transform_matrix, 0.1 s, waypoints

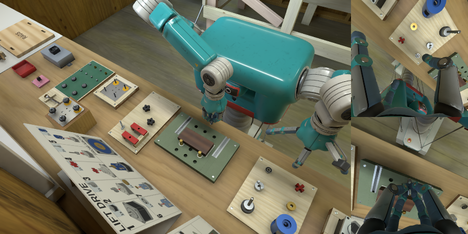R 331 23 78, -1 -2 -100, 37 93 -2, 0, tips 0 -6 123, 6 0 123, 0 6 123, -6 0 124. L 358 313 176, 0 -1 -100, 100 -1 0, 72, tips 0 43 123, 96 0 109, 0 -42 123, -96 0 109. Base. Camera 768 258 735, -44 -42 -79, -61 79 -7
right matrix: -0.927 0.374 -0.015 0.331 0.374 0.927 -0.016 0.023 0.008 -0.020 -1.000 0.078; gripper: 0.000; thumb: 0.000 -0.006 0.123; index: 0.006 0.000 0.123; middle: 0.000 0.006 0.123; ring: -0.006 0.000 0.124
left matrix: 0.005 1.000 0.002 0.358 1.000 -0.005 -0.007 0.313 -0.007 0.002 -1.000 0.176; gripper: 0.072; thumb: 0.000 0.043 0.123; index: 0.096 0.000 0.109; middle: 0.000 -0.042 0.123; ring: -0.096 0.000 0.109
base: 0.000 0.000 0.000

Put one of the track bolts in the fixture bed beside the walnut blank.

right matrix: -0.715 0.699 -0.015 0.318 0.699 0.715 -0.011 0.092 0.003 -0.018 -1.000 0.063; thumb: 0.000 0.014 0.108; index: -0.024 0.000 0.098; middle: 0.000 -0.022 0.099; ring: 0.025 0.000 0.098
left matrix: -0.003 1.000 0.004 0.358 1.000 0.003 -0.007 0.315 -0.007 0.004 -1.000 0.177; thumb: 0.000 0.042 0.123; index: 0.094 0.000 0.109; middle: 0.000 -0.043 0.123; ring: -0.094 0.000 0.109
base: 0.000 0.000 -0.001
